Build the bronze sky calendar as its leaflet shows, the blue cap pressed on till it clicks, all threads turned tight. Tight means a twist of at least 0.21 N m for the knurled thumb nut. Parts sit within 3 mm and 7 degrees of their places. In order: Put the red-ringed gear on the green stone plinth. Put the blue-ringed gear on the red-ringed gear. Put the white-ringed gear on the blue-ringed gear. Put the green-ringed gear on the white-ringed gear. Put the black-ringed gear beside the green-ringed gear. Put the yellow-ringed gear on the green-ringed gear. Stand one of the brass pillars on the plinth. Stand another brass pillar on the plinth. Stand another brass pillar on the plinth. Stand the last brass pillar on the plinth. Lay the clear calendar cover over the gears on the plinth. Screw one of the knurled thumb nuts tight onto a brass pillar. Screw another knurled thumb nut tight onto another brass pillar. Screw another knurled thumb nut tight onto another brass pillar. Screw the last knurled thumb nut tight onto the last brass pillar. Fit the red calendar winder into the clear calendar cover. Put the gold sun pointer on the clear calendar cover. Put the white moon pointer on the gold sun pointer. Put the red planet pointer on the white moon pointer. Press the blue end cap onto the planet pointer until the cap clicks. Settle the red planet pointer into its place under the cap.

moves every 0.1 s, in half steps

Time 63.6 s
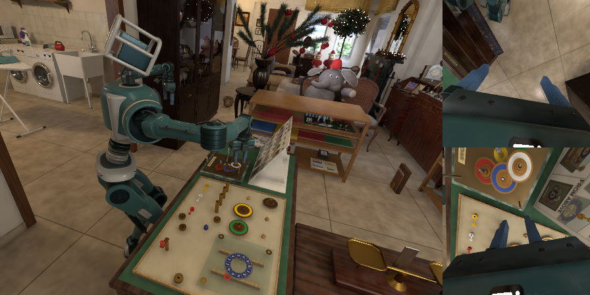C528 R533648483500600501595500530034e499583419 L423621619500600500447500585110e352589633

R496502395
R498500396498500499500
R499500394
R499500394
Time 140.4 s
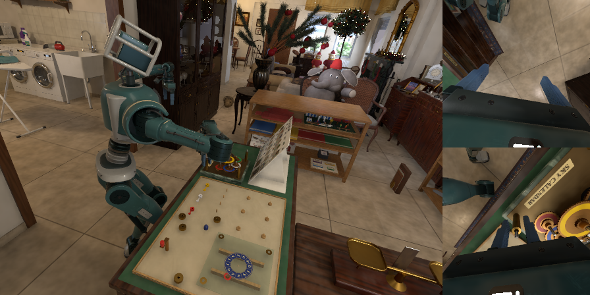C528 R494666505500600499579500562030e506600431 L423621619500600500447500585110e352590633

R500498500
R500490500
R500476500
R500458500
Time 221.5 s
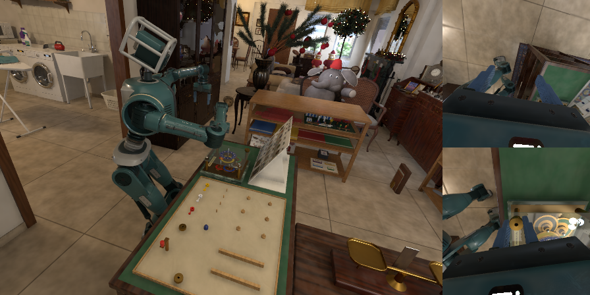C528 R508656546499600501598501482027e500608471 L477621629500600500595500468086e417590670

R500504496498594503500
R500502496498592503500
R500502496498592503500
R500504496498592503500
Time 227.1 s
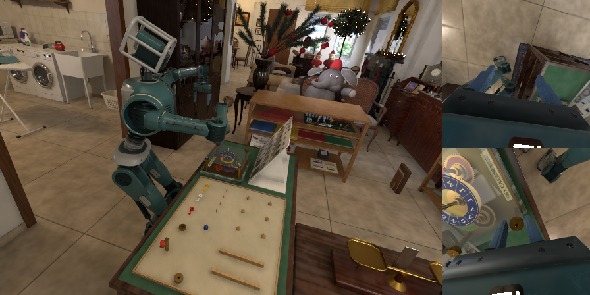C528 R508657546498600501415498553036e501600471 L477621629500600500595500468086e417590670

hold
R500500500500500500464
hold
hold
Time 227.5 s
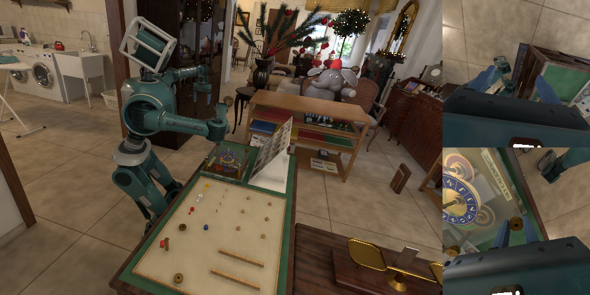C528 R508656546498600501415498553028e501600471 L477621629500600500595500468086e417590670

hold
R501500498500512500500
R501500498499552502500
R501500498499592502500
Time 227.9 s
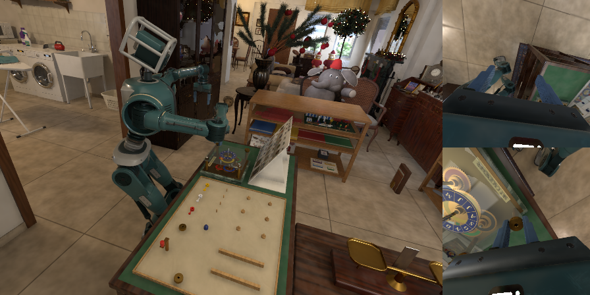C528 R508656546499600501432498573027e501600471 L477621629500600500595500468086e417590670

R501500498498610503500
R501500498498612503500
R501500498498612503500
R501500498499612502500
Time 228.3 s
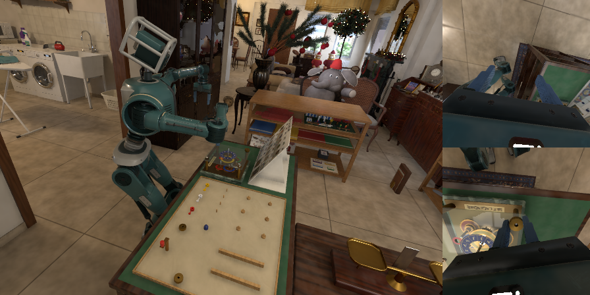C528 R508657546498600501510499599027e501602471 L477621629500600500595500468086e417590670

R501500498498612503500
R501500498498612503500
R501500498498610503500
R501500498498610503500
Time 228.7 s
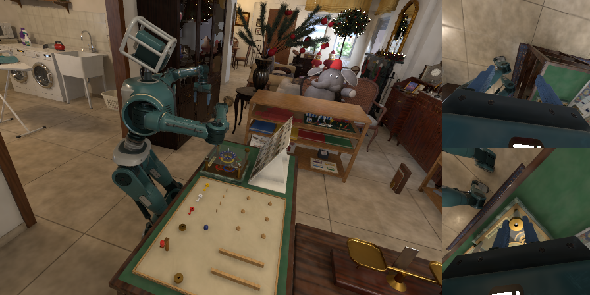C528 R508657546498600502581500558027e501603470 L477621629500600500595500468086e417590670

R501500498498612503500
R501500498498612503500
R501500498498612503500
R501500498497610505500
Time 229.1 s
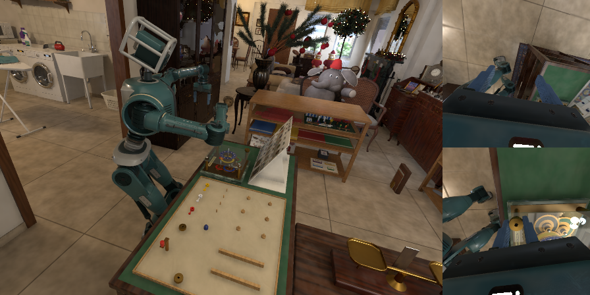C528 R508657546499600502597501478027e501605470 L477621629500600500595500468086e417590670

R499498497497612505500
R501498498498612503500
R501498498500612504500
R501498498500610504500
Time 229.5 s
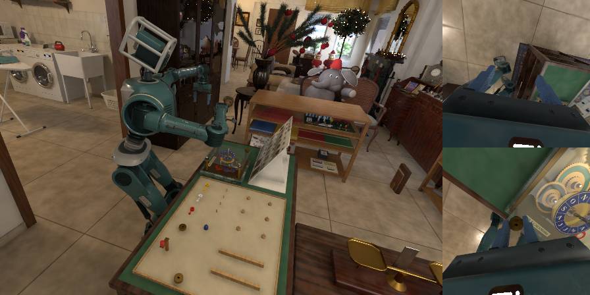C528 R508657546499600501547502412027e501606471 L477621629500600500595500468086e417590670

R501498498500610504500
R501498498499612502500
R501498498499612502500
R501498498498610503500
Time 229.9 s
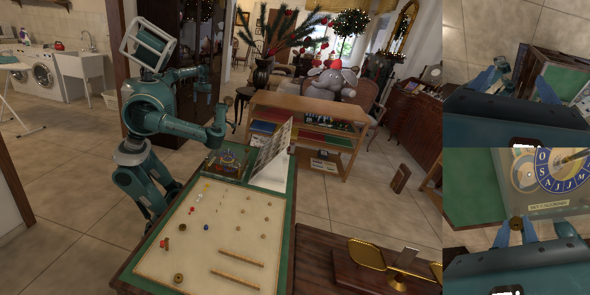C528 R508657546499600502465501406027e500609471 L477621629500600500595500468086e417590670

R501498498498610503500e496520502
R501498498498610503500
R501498498498612503500
R501498498498600503500
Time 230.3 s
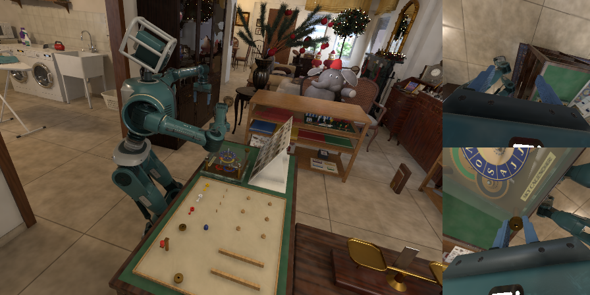C528 R508657546499600502407500463027e499613472 L477621629500600500595500468086e417590670

R501498498499560502500
R501498498499520502500
hold
hold
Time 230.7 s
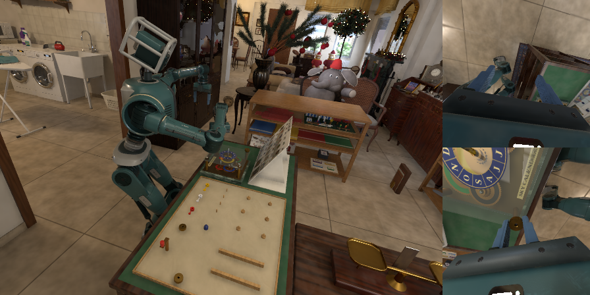C528 R508657546499600501402499480027e499614472 L477621629500600500595500468086e417590670

R501498498500500500510
R501498498500500500509
R500500500499498502500
hold
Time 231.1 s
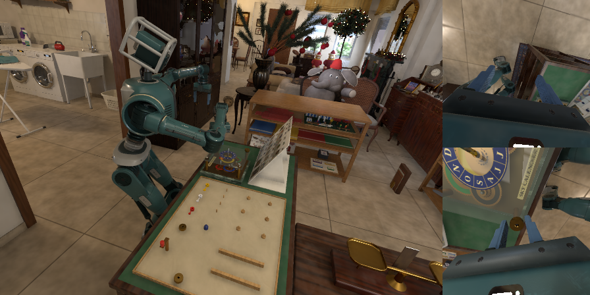C528 R508656546499600501402499479036e499614472 L477621629500600500595500468086e418590670

R500500500500488500500
R500500500501448498500
R500500500501408498500
R500500500499394497500
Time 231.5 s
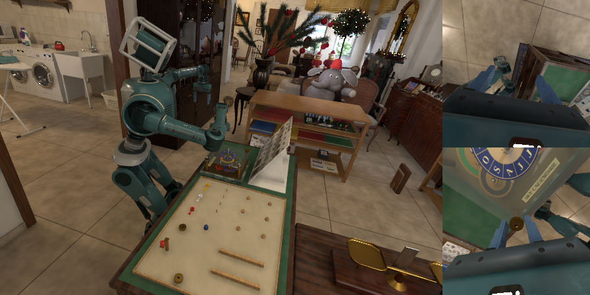C528 R508656546499600501423500437036e499612472 L477621629500600500595500468086e417590670

R500500500500390496500
R498500499502388497500
R500500500501388498500
R500500500499390497500
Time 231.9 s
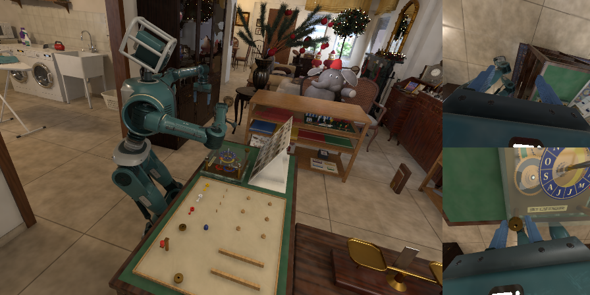C528 R508657546499600501496501400036e500609471 L477621629500600500595500468086e417590670

R499500502501390498500
R500498500502390497500
R500500500502388497500
R500500500501390498500
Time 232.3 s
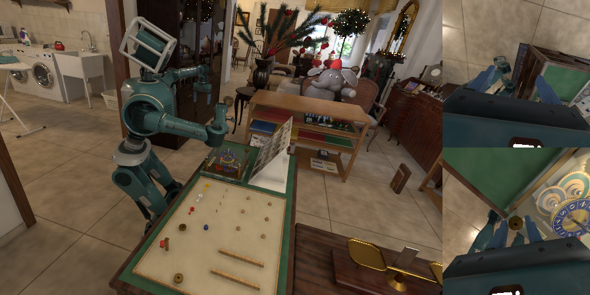C528 R508657546499600502572502431036e501606470 L477621629500600500595500468086e417590670

R500500500499390497500
R500500500500390496500
R499500502502390497500
R500500500501388498500
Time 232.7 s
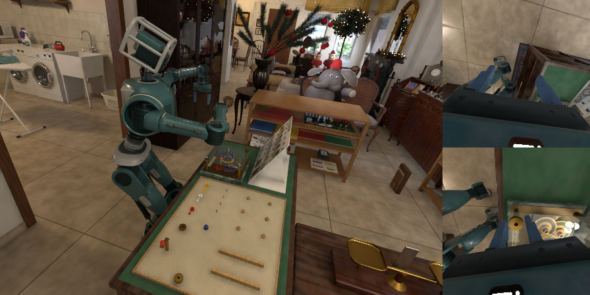C528 R508656546500600502600500508036e501604470 L477621629500600500595500468086e417590670

R500500500501390498500
R500500500501390498500
R500500500502390497500
R500500500502388497500
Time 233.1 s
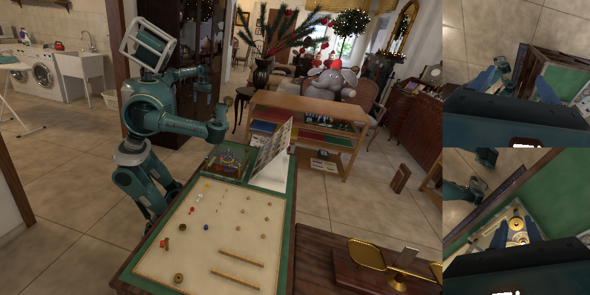C528 R508657546499600503560498580036e501603470 L477621629500600500595500468086e417590670

R500500500499390497500
R500500500499390497500
R500500500501388498500
R500500500502388497500
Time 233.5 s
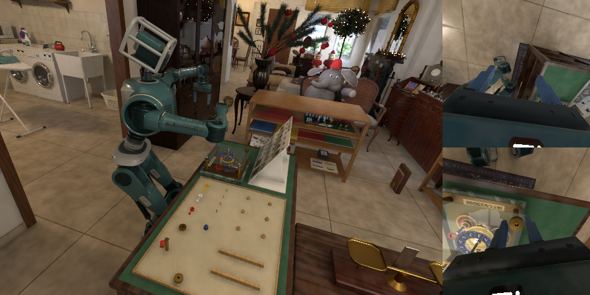C528 R508657546498600502490498599036e501601470 L477621629500600500595500468086e417590670

R500500500502390497500
R500500500499388497500
R500500500499400497500
R500500500501442498500
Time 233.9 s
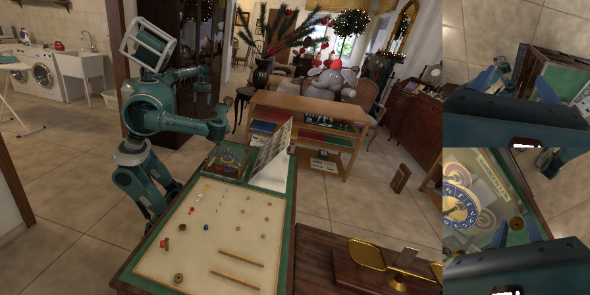C528 R508657546498600501418498557036e501600471 L477621629500600500595500468086e417590670

R500500500500480500500
hold
hold
R500498500500502500464
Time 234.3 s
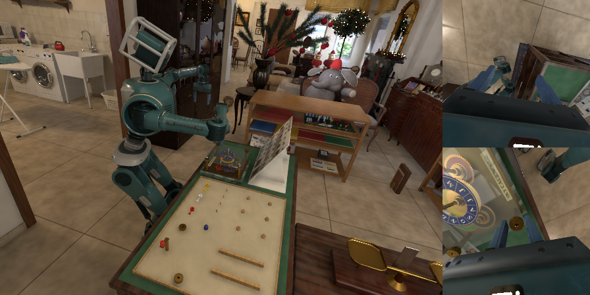C528 R508657546498600501416498554034e501600471 L477621629500600500595500468086e417590670

hold
R500500500
hold
R500500500500510500500
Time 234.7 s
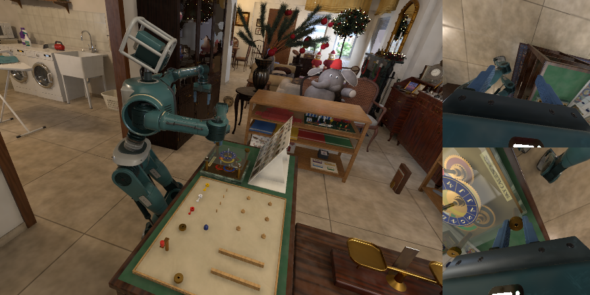C528 R508656546498600501417498555027e501600471 L477621629500600500595500468086e417590670

R500500500500552500500
R500500500499592502500
R501500498499608502500
R501500498498608503500
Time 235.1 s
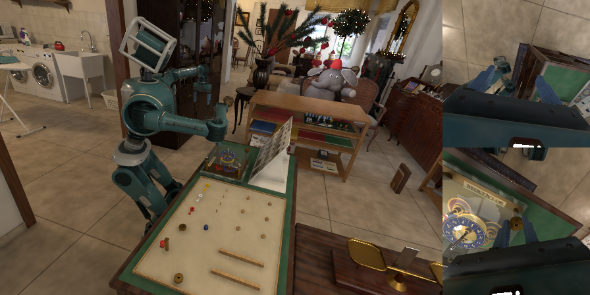C528 R508656546499600501470498595027e501600471 L477621629500600500595500468086e417590670

R501500498498612503500
R501500498498612503500
R501500498499610502500
R501500498498610503500
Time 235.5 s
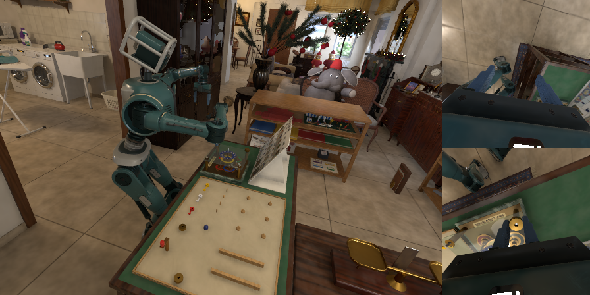C528 R508656546499600501551500586027e501602471 L477621629500600500595500468086e417590670

R501500498498610503500
R501500498496612502500
R501500498496612502500
R499500497498612503500
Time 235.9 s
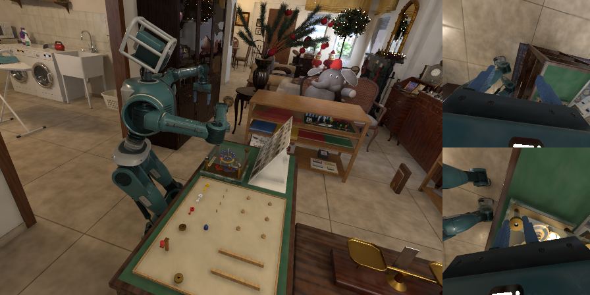C528 R508657546499600501598501518027e501603471 L477621629500600500595500468086e417590670

R499500497498610503500
R499500497497610505500
R499500497497612505500
R499500497499612506500
